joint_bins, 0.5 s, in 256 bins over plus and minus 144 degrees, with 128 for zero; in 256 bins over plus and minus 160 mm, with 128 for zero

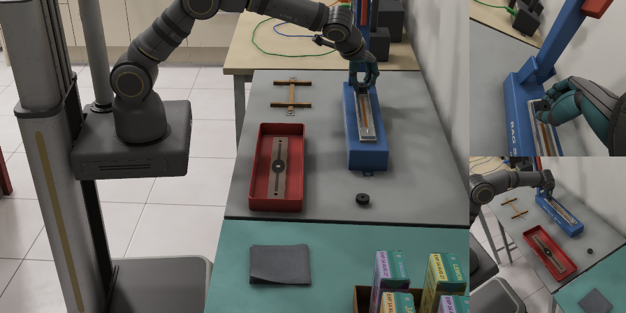R joints 5 36 0 74 31 45 -55, 624 32 85, -1 0 -100, 84 54 0, 21, tips 12 23 104, 18 57 105, 4 57 105. Torso joints 450. Base. Camera 307 -1333 729, -1 85 -52, 100 -1 -4

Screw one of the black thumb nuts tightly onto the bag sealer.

106 128 106 132 113 122 173 16 129 133 126 128 125 127 128 127 127 128 128 128 128
